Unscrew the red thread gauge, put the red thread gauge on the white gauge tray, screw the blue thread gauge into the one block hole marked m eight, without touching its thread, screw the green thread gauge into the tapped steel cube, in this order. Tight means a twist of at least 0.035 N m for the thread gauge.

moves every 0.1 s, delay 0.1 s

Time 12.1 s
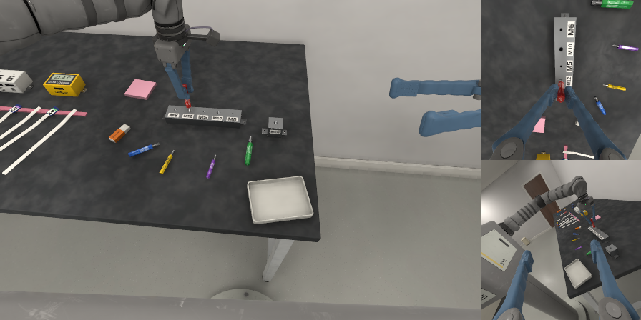C556 R561573323403520512518535592124e619621258 L461624387500600500486500401012e406548326

L500499500500418500500
L500499500500418500500e498514500
L500499500500418500500
L500499500500419500500
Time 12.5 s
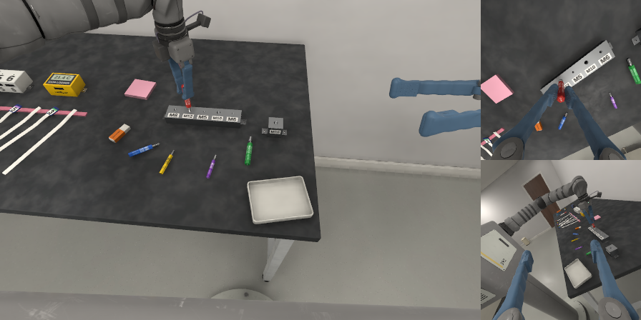C556 R561573323403520512518535592124e619621258 L461624387500600500569500427012e405551326

L500499500500419500500
L500499500500419500500
L500499500500419500500
L500499500500419500500
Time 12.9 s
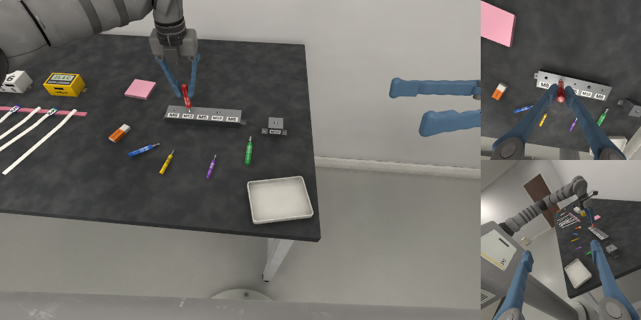C556 R561573323403520512518535592124e619621258 L461624387500600500600500508012e405556326

L500499500500419500500
L500499500500419500500
L500499500500418500500e501518499
L500499500500418500500
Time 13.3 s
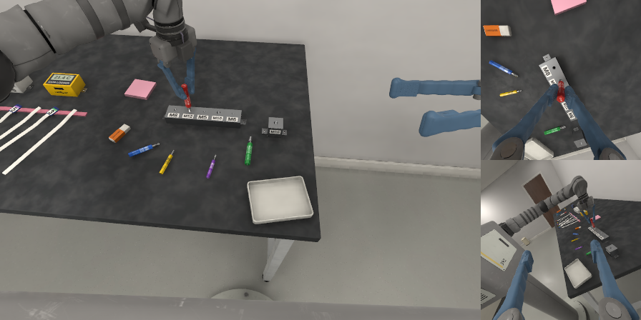C556 R561573323403520512518535592124e619621258 L461624387500600500556500583012e405560325

L500499500500419500500
L500499500500419500500
L500499500500419500500
L500499500500420500500
